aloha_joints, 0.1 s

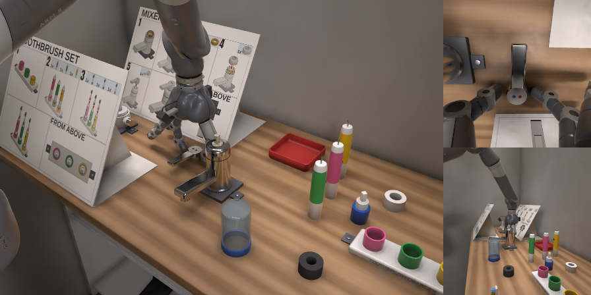R joints 30 59 32 90 -54 50 -65, 657 -81 25, 0 0 -100, 32 95 0, 51, tips 0 -38 176, 30 122 159, 0 36 178, -30 122 159. Torso joints 863. Base. Camera -111 -482 616, 76 33 -56, 38 -93 -2
[0.522, 1.034, 0.551, 1.563, -0.942, 0.876, -1.129, 0.34, 0.000, -0.038, 0.176, 0.030, 0.122, 0.159, 0.000, 0.036, 0.178, -0.030, 0.122, 0.159, 0.863, 0.000, 0.000, 0.000]

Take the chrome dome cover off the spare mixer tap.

[0.528, 1.011, 0.559, 1.573, -0.935, 0.891, -1.139, 0.34, 0.000, -0.039, 0.176, 0.030, 0.126, 0.155, 0.000, 0.036, 0.178, -0.030, 0.126, 0.155, 0.863, 0.000, 0.000, 0.000]
